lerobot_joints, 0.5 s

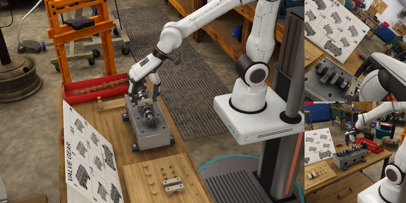R joints 4 -12 129 -2 30 -17, 539 -3 161, 0 0 -100, 100 0 0, 38, tips 20 25 177, 21 106 178, 9 64 89, -14 61 79, -31 59 72. Torso joints 472. Base. Camera 758 1172 958, -17 -81 -56, -97 24 -5
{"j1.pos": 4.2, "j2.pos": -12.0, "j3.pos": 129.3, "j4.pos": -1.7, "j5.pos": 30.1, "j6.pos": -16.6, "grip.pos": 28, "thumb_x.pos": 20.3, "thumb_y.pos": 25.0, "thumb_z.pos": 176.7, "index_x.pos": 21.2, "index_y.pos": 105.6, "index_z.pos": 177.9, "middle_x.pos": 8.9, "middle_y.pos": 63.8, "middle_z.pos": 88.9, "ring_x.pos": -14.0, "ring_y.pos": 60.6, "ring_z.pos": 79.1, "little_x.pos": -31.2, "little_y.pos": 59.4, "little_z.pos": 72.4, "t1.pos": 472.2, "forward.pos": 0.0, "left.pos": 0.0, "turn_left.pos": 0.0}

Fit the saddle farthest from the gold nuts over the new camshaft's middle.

{"j1.pos": 4.2, "j2.pos": -11.7, "j3.pos": 129.8, "j4.pos": -1.2, "j5.pos": 29.2, "j6.pos": -16.5, "grip.pos": 27, "thumb_x.pos": 20.3, "thumb_y.pos": 24.0, "thumb_z.pos": 176.7, "index_x.pos": 21.2, "index_y.pos": 105.7, "index_z.pos": 177.9, "middle_x.pos": 8.9, "middle_y.pos": 63.8, "middle_z.pos": 88.8, "ring_x.pos": -14.3, "ring_y.pos": 60.3, "ring_z.pos": 79.2, "little_x.pos": -30.4, "little_y.pos": 58.7, "little_z.pos": 72.2, "t1.pos": 472.2, "forward.pos": 0.0, "left.pos": -0.1, "turn_left.pos": 0.0}
